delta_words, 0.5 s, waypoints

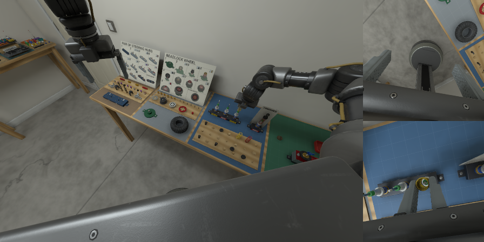R 380 569 521, 20 90 38, 88 0 -47, 21. L -264 264 384, 0 100 0, 98 0 20, 110. Base. Camera 723, 0 82 58, 100 0 0

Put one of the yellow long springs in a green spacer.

R down 42 tipaway 0 close 10 L right 0 B500500500
